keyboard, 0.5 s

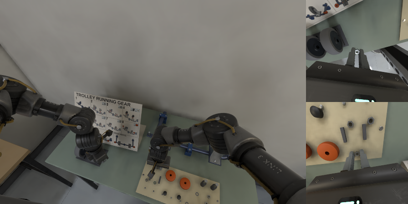R 29 804 265, 0 100 -1, -98 0 21, 18. L -251 700 271, 0 100 0, 66 0 -75, 12. Base. Camera 816, 0 73 69, 100 0 0

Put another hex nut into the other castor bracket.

R> r23 x18 L> x12
